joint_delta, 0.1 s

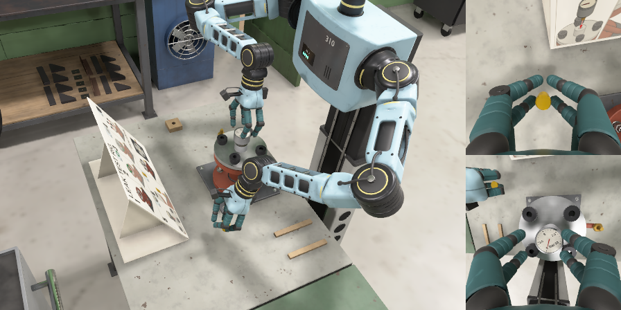R joints 77 30 -87 131 -111 89 12, 326 -14 243, 15 13 -98, -1 -99 -13, 49, tips 18 -33 131, 19 33 131, -19 33 131, -19 -33 131. L joints 65 49 -100 109 -141 57 -22, 474 163 81, 40 -7 -91, -17 -98 0, 4, tips 18 12 129, 19 -8 128, -19 -18 131, -19 18 131. Torso joints 868. Base. Camera 817 791 1073, -35 -61 -71, -90 44 6

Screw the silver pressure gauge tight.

R502456498412588544459501i500500500m500500500r500500500 L500500500501500500500499t500500500i500500500m500509497r500491497 B500500500
